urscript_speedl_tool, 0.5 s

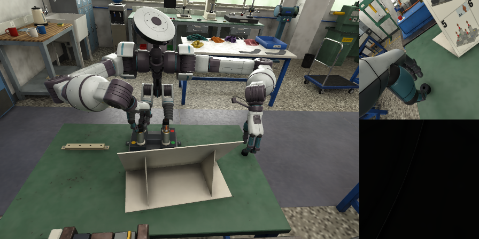R -146 567 717, -1 100 0, 52 0 85, 23, tips 21 38 153, 33 80 154, 9 81 154. L 373 653 723, 0 100 0, -7 0 100, 39, tips 22 -28 153, 33 -87 155, 9 -88 155. Base. Camera 717, 4 58 81, 100 -6 0

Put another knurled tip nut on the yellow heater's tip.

speedl(in_tool([0.003, 0.002, 0.003, 0.00, 0.00, 1.57]), a=5) # right
rq_move(238) # right
set_thumb([0.000, 0.000, 0.000]) # right
set_index([0.000, 0.000, 0.000]) # right
set_middle([0.000, 0.000, 0.000]) # right
speedl(in_tool([0.000, 0.000, 0.000, 0.00, 0.00, 0.00]), a=5) # left
rq_move(172) # left
set_thumb([0.000, 0.000, 0.000]) # left
set_index([0.000, 0.000, 0.000]) # left
set_middle([0.000, 0.000, 0.000]) # left
set_base([0.000, 0.000, 0.000])
